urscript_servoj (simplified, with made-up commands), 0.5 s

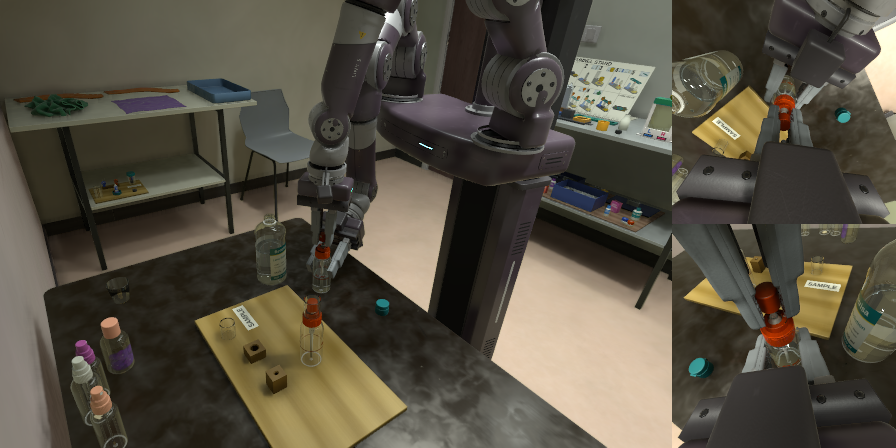R joints -41 53 60 80 0 -77 0, 388 98 55, 68 59 -43, 66 -75 0, 36. L joints -16 26 38 100 0 15 -111, 388 98 126, 2 -1 -100, -80 59 -2, 14. Torso joints 726. Base. Camera 673 730 537, -39 -79 -48, -91 42 4
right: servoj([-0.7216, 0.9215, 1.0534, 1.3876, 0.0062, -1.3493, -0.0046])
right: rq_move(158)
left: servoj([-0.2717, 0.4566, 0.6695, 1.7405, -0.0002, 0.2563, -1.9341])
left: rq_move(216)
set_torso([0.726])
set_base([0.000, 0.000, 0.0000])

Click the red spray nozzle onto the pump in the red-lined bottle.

right: servoj([-0.7229, 0.9236, 1.0524, 1.3861, 0.0083, -1.3460, -0.0062])
right: rq_move(178)
left: servoj([-0.2729, 0.4564, 0.6682, 1.7403, -0.0007, 0.2605, -1.9327])
left: rq_move(255)
set_base([0.000, 0.000, 0.0001])
